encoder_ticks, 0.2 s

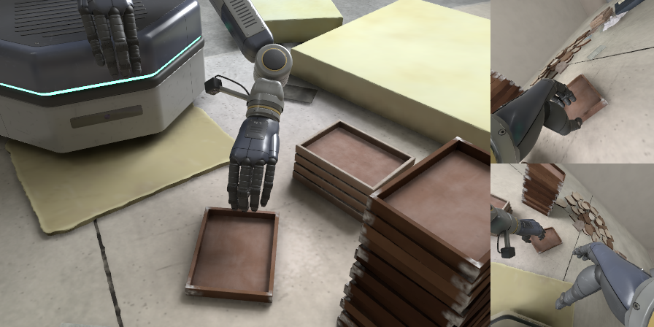R joints -40 8 -17 104 -28 -90 52, 359 46 276, 0 0 -100, 100 0 0, 96, tips 15 -12 123, 21 106 124, 4 106 125, -13 107 122, -28 104 102. L joints 20 13 -7 44 74 -40 -101, 517 183 51, 26 -18 -95, -78 54 -31, 36, tips 15 -21 124, 21 -72 125, 4 -73 126, -12 -73 122, -28 -75 109. Torso joints 32. Camera 1080 -27 608, -73 28 -63, 36 93 -1
1595,2142,1851,3234,1729,1020,2637,96,15,-12,123,21,106,124,4,106,125,-13,107,122,-28,104,102,2271,2201,1972,2554,2894,1589,902,36,15,-21,124,21,-72,125,4,-73,126,-12,-73,122,-28,-75,109,32

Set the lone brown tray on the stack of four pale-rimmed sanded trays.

1595,2142,1851,3234,1729,1020,2637,96,15,-12,123,21,106,124,4,106,125,-13,107,122,-28,104,102,2267,2209,1976,2530,2912,1594,878,30,15,-26,124,21,-68,125,4,-67,126,-12,-68,122,-28,-70,109,32
